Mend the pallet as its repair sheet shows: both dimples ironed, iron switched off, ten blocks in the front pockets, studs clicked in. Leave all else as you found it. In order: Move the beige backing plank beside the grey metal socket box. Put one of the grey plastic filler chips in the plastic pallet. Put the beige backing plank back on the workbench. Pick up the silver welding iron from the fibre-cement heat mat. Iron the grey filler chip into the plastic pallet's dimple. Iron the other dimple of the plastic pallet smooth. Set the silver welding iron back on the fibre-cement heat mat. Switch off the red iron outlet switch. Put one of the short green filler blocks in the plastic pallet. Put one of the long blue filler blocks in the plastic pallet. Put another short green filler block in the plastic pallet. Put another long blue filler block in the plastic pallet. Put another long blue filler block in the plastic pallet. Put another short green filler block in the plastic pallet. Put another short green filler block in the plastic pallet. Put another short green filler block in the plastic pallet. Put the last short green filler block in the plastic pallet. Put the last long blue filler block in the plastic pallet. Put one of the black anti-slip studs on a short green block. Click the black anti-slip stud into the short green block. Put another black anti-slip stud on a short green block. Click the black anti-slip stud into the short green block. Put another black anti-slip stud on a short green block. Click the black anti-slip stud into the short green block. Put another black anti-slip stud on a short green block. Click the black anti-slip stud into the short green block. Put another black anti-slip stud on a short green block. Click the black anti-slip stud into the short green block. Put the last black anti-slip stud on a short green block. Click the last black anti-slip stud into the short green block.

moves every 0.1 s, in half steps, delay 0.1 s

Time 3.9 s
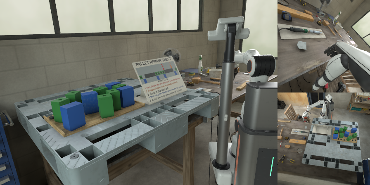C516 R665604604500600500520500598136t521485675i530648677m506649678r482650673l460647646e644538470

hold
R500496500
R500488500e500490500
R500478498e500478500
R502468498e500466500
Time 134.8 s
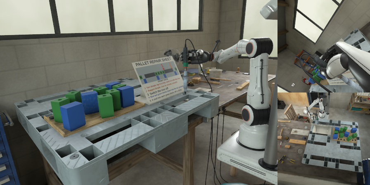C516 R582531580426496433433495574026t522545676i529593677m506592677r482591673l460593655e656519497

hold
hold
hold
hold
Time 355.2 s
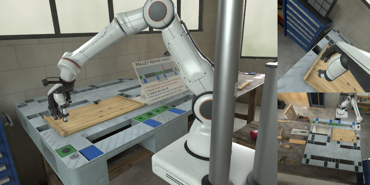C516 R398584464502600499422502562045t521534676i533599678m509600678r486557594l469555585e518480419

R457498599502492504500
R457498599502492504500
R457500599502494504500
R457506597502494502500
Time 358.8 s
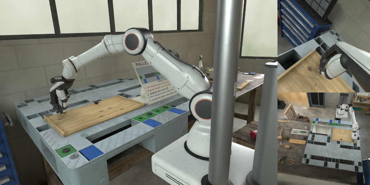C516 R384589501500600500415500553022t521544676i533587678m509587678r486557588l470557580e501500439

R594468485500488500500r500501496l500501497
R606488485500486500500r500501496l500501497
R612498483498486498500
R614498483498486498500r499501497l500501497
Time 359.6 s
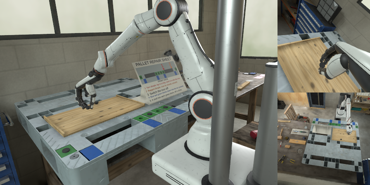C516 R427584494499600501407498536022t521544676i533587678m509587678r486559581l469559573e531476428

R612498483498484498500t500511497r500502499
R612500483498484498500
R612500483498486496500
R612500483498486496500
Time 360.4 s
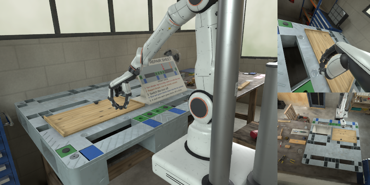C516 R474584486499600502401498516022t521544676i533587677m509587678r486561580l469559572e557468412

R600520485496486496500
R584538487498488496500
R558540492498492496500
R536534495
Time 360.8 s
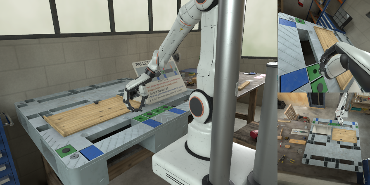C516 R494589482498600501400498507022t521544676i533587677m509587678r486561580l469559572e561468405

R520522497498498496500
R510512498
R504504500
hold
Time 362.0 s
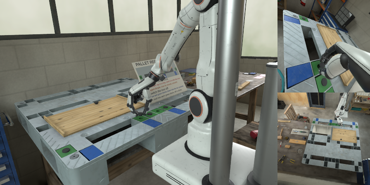C516 R497594482500600500400500505022t521544676i533587677m509587678r486561580l469559572e560468408

hold
R502508496
R504516492
R502516494
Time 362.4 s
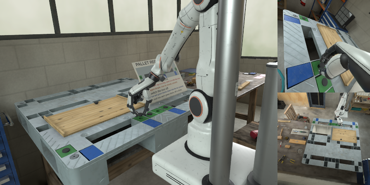C516 R497595481500600500400500505022t521544676i533587677m509587678r486561580l469559572e560468408

R502510498t501508498i500496499m500495498
R502506500t500503500i500499500m500498500
Rt500499500i500501500m500501500
R500500500t500499500i500501500m500501500
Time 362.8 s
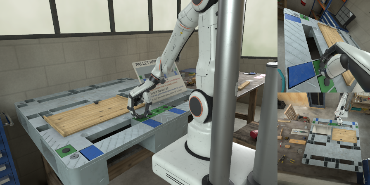C516 R498597481500600500400500505023t521543676i534587678m509588678r486561580l469559572e559468409

Rt500498500i500502500m500502500
Rt500498500i500503500m500503500
Rt500497500i500503500m500503500
hold
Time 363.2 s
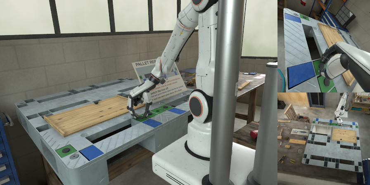C516 R498597481500600500400500505028t521541676i534590678m509591678r486561580l469559572e559468409

hold
R510490498
R518482495
R526486495t500501500i500502500m500502500r500500504l499500503
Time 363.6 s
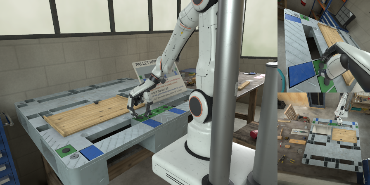C516 R499596481500600500400500505032t521539676i534591678m509592678r486561580l469559572e560468409

R530496495t501500500r500500506l499499505
R522502497i500502500r501498505l501495506
R508506498r500495506l502497507
R500514500r500496506l501500504
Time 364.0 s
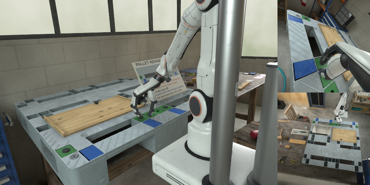C516 R503595480499600500400499505033t521539676i534593678m509594678r486560586l469556578e561468405

R500518500l500501504
R502522500m500501500r500500503
R502526500i500502501r500500502
R504526500m500503501r500501502l501499501
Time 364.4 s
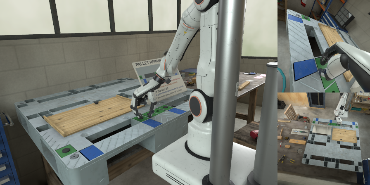C516 R503596480498600500400498505031t521539676i534591677m509592677r486556592l469556583e560468407

Ri500504502m500504502l501499501
Ri500505502m500505502
Ri500506502
R504520500t500496500i500510502m500509502
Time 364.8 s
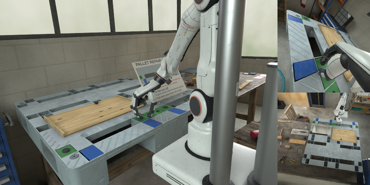C516 R503597480497600500400497505031t521539676i533591677m509592677r486557593l470555584e560468407

R500504502t500495500i500513502m500512502
R494480506i500513502m500513502
R480450517i501511502m500509502
R469428525500502496500i501500500m500499500
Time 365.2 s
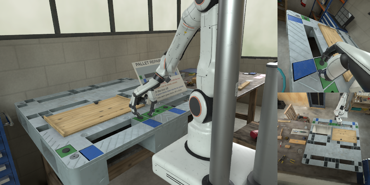C516 R501592482499600500400499505050t521534676i533605679m509605679r486557593l470555584e561468405

R447446542500506498500i500495499m500495499
R426476558500508500500i500494499
R416494567500508500500m500497499
R416498569500508502500
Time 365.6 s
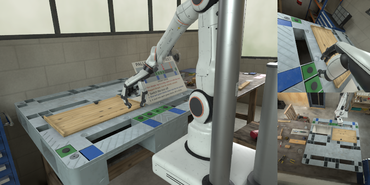C516 R487584493501600499401501510045t521534676i534600678m509600678r486557593l470555584e557469414

R416500567502508504500
R416500567502508504500
R414500567502508504500
R416500567504508504500
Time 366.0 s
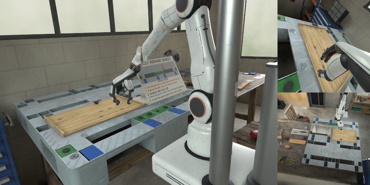C516 R471584506501600498401502515044t521534676i534599678m509599678r486557593l470555584e550471426

R416498569504510504500
R416498567502510504500
R418498567502508502500
R416500567504508502500
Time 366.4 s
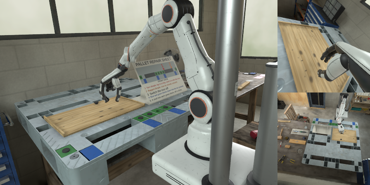C516 R452584520501600498402502521044t521534676i534599678m509599678r486557593l470555584e539478439

R416498569504508504500
R416500567504508504500
R418504567504508504500
R424510560504508504500
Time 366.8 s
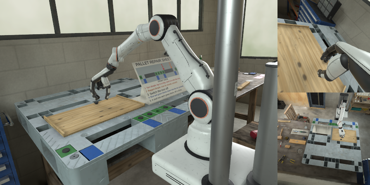C516 R434585535502600499404502527044t521534676i534599678m509599678r486557593l470555584e527488451

R445516546502506504500
R467516527502504504500
R484510516
R492504508
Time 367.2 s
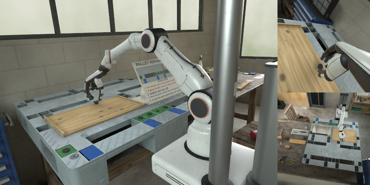C516 R423588544501600499405501530044t521534676i534599678m509599678r486557593l470555584e518501460

R498502504
hold
hold
hold
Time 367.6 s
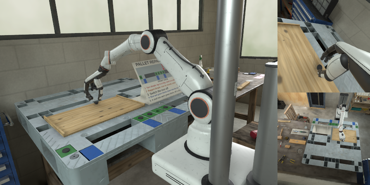C516 R422588545500600500405500530044t521534676i534599678m509599678r486557593l470555584e518502460

hold
hold
hold
hold
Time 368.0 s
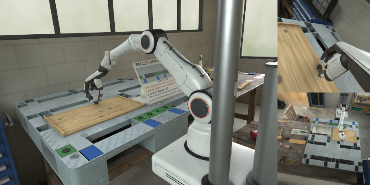C516 R422588545500600500405500531044t521534676i534599678m509599678r486557593l470555584e518502460

R504496498
hold
hold
hold
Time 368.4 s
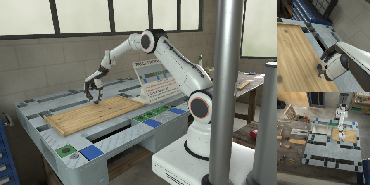C516 R422588545500600500405500531044t521534676i534599678m509599678r486557593l470555584e518501460

R504512500
R506522500
R504528500
R502524500t500501500i500497500m500498500
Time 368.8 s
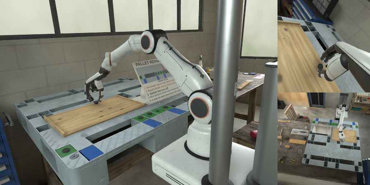C516 R423591545500600500405500531044t521534676i534599678m509599678r486557593l470555584e518502460

R502516498t500507500i500491500m500492500
R502508498t500511500i500488500m500489500
Rt500511500i500488500m500489500
Rt500509500i500494500m500496500
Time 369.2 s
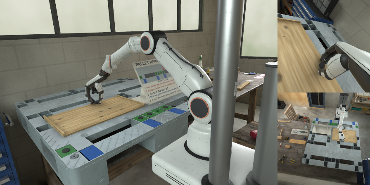C516 R423595545500600500405500531027t521542676i534589678m509590678r486557593l470555584e517503461

Rt500499500i500499500
R502500500t500503499i499498499m500499499r500500499
R504498500t501508497i499495498m500496498r500500496l501501497
R508480496t501512497i499494498m500495498l501501496
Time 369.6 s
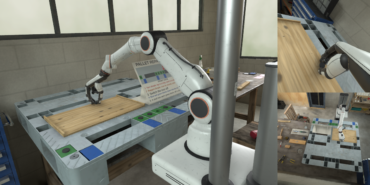C516 R423595545500600500405500531023t521543677i534586678m509588677r486557592l470556583e517503461

R514460492t501509497r500500496
R535446481t501508498r500500496l501501496
R557450468r500500496
R577468458t501509498r499501496l500501497
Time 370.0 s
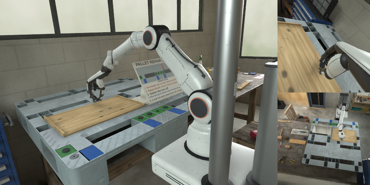C516 R429586541499600500405499531022t521544676i534586678m509588677r486557587l470557578e523494456

R591488451t501510498i499494499m500495499r499501496l500500497
R594500449t501512497i499493498m500494498r500501496l500501497
R592500447r500501496l500501497
R594500447l500501497
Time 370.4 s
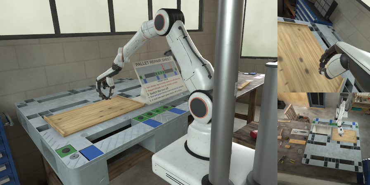C516 R449584530499600501405499531021t521544676i534585678m509587677r486558582l470558574e535481444

R596498447r499502498l500501498
R596498447
R594500447
R594500447r500502499
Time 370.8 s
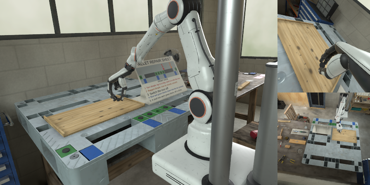C516 R469584519499600501405498531021t521544676i534585678m509587677r486560580l469559573e546473432

R592500449
R594500447
R594500447
R596500447
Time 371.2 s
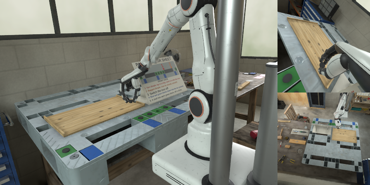C516 R486584509499600501405498531021t521544676i534585678m509587677r486561579l469559572e553470422

R597500451498500496500
R599500467
R598504487
R592522507
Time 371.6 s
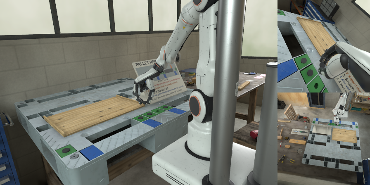C516 R507584501498600501405498531021t521544676i534585678m509587677r486561579l469559572e560468409

R579540518
R555542516
R532534511
R516520506
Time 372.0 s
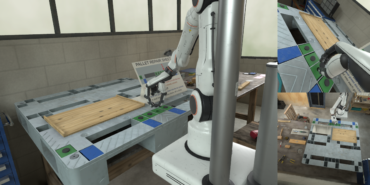C516 R521592503499600500405499531021t521544676i534585678m509587677r486561579l469559572e560468414

R508510502
R504502502
hold
R502500500
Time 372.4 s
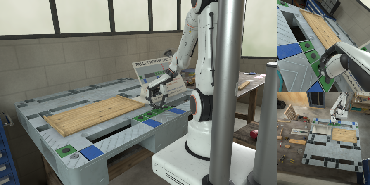C516 R523593504500600500405500531021t521544676i534585678m509587677r486561579l469559572e560469416

hold
Rt503512497
hold
hold
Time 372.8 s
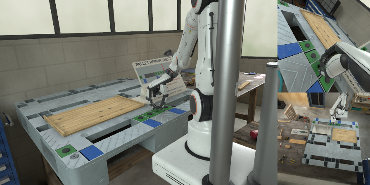C516 R523594504500600500405500531021t522544676i534585678m509587677r486561579l469559572e560469416

hold
hold
R498500498
hold
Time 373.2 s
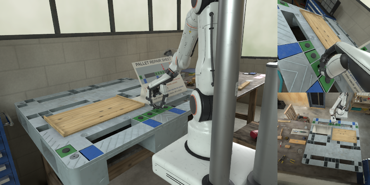C516 R523594504500600500405500531021t522544676i534585678m509587677r486561579l469559572e560469416

hold
hold
R502508498
R502516496
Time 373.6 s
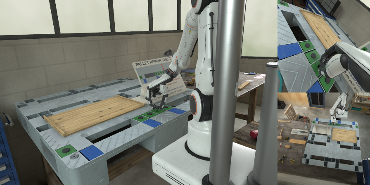C516 R522594504500600500405500531021t522544676i534585678m509587677r486561579l469559572e560469416

R500516496
R500510498t500509498i499496499m500496499
R500506500t500503500i500498500m500499500
Rt500499500i500501500m500501500
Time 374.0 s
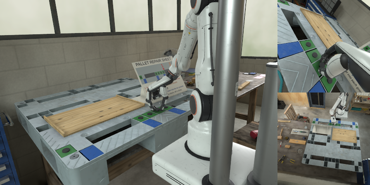C516 R522597503500600500405500531022t522543676i534586678m509587678r486561579l469559572e560469417

Rt500499500i500501500
R502502498t500498500i500502500m500502500
Rt500498500i500502500m500502500
Rt500495500i500506500m500505500r500499502l500499502
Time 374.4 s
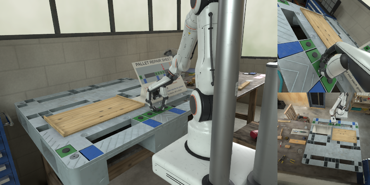C516 R523597503500600500405500531026t522542677i535588678m509590678r486561579l469559572e560469418

Rt500494500i499508500l500499504
Rt500494500i499508499r500497508l500498504
R502498498r500498505l501498508
R508490496t499497500r500496506
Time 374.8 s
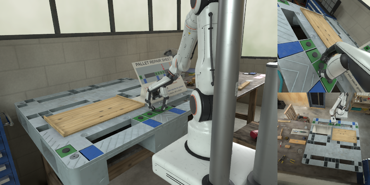C516 R523597503500600500405500531037t522536676i534596677m509594678r486558586l469557578e560469418

R516482492t499499500i500499500r500497505l500501504
R524486487t500503500i500497501r500498504l501500502
R528496485r500500503l501500502
R520502491r500501502l501498502
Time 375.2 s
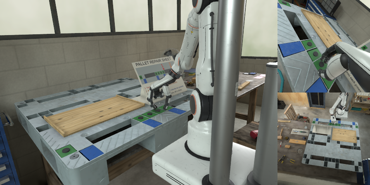C516 R526595501500600500405500531036t521537676i534595678m509594678r486555591l469557583e561468414

R506506498l500499501
R500512500r500501502l500499501
R500518500
R502522498r500501501
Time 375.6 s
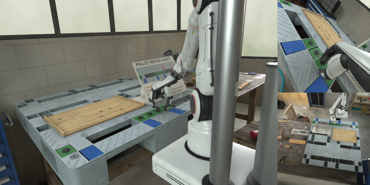C516 R528596501499600500405499531034t522538676i534593678m509593677r486556594l469555585e561468415

R502528498m500502501
hold
R504526498i500503501m500504502
Ri501504501
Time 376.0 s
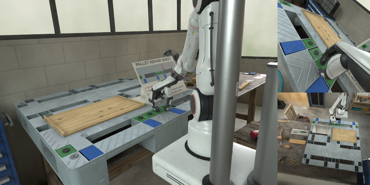C516 R527596501497600501405497531032t522538676i533592677m509591677r486557594l469555585e561469416

Rm500505502
R504522498t500497500i501509502m500510503
R504500498t500491500i500516502m500517502
R502470498t500486500i500524502m500525502
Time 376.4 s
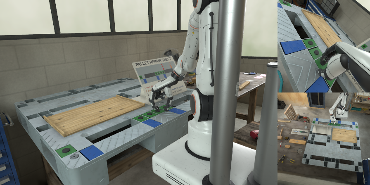C516 R528596501498600501405498531036t521537676i533594677m509594677r486557594l469555585e561469416

R498430498t500486500i500524500m500524500
R500398498i500507499m500507499
R502388498i500497499m500497499
R500392500i500494500m500493500
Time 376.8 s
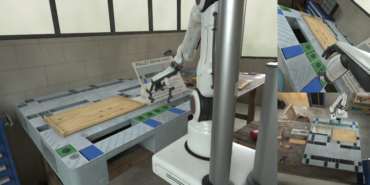C516 R528578501500600501405499531073t521521676i534615678m509616678r486557594l469555585e561468403

R500414500
R500442500
R500472500
hold
